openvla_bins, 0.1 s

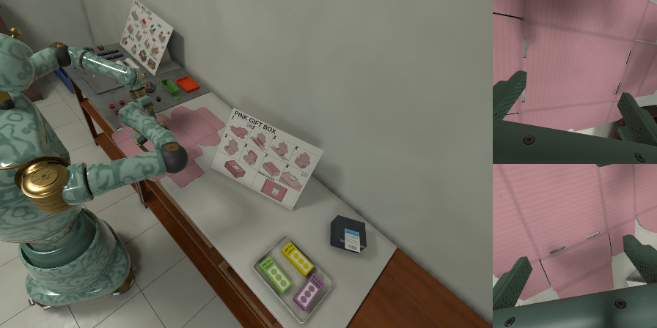R -388 -98 1140, 13 39 91, 71 -67 19, 110. L -453 -205 1226, 18 81 56, 67 31 -67, 110. Base. Camera 981, 17 -62 -76

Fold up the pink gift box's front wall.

126 130 134 128 128 128 213 129 132 133 128 128 128 176 128 128 128
